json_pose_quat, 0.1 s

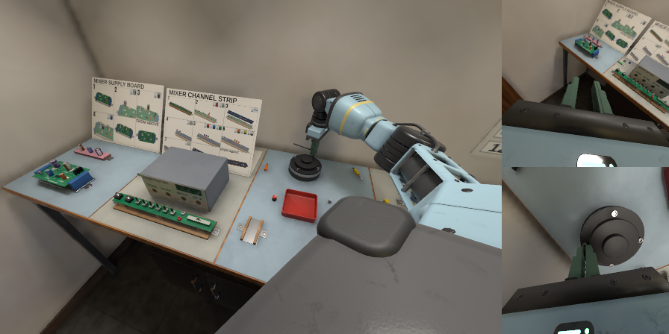R 481 -664 79, -1 -1 -100, -21 98 0, 4. L 551 350 263, 85 -34 -41, -37 -93 0, 25. Base. Head -40 40. Camera 153 -55 534, 59 -49 -64, -64 -76 0
{"right": {"position": [0.481, -0.664, 0.079], "rotation": [0.003, 0.106, -0.994, 0.003], "gripper": 0.004}, "left": {"position": [0.551, 0.350, 0.263], "rotation": [0.101, 0.825, -0.160, 0.532], "gripper": 0.025}, "base": [0.000, 0.000, 0.000], "head": [-0.700, 0.696]}

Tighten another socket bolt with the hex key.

{"right": {"position": [0.481, -0.666, 0.079], "rotation": [0.001, -0.098, -0.995, 0.005], "gripper": 0.000}, "head": [-0.697, 0.697]}
